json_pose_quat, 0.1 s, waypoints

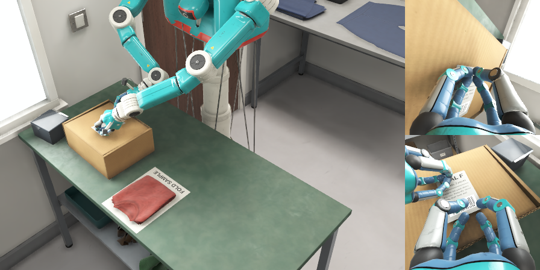R 482 -53 147, 78 -29 -55, -62 -48 -62, 21, tips 0 -18 123, 18 0 123, 0 17 123, -17 0 123. L 591 -29 133, 37 -63 -68, 85 -6 52, 4, tips 0 9 123, 8 0 123, 0 -8 123, -9 0 123. Base. Camera 1192 1290 1257, -50 -58 -64, -74 67 -3
{"right": {"position": [0.482, -0.053, 0.147], "rotation": [0.112, -0.727, 0.498, -0.459], "gripper": 0.021, "thumb": [0.000, -0.018, 0.123], "index": [0.018, 0.000, 0.123], "middle": [0.000, 0.017, 0.123], "ring": [-0.017, 0.000, 0.123]}, "left": {"position": [0.591, -0.029, 0.133], "rotation": [0.397, 0.726, 0.559, -0.051], "gripper": 0.004, "thumb": [0.000, 0.009, 0.123], "index": [0.008, 0.000, 0.123], "middle": [0.000, -0.008, 0.123], "ring": [-0.009, 0.000, 0.123]}, "base": [0.000, 0.000, 0.000]}

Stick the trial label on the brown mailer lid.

{"right": {"position": [0.482, -0.065, 0.147], "rotation": [0.112, -0.731, 0.495, -0.456], "thumb": [0.000, -0.017, 0.123], "index": [0.017, 0.000, 0.123]}, "left": {"position": [0.591, -0.028, 0.131], "rotation": [0.394, 0.725, 0.563, -0.050], "gripper": 0.007, "thumb": [0.000, 0.010, 0.123], "index": [0.014, 0.000, 0.126], "middle": [0.000, -0.011, 0.124], "ring": [-0.010, 0.000, 0.124]}}
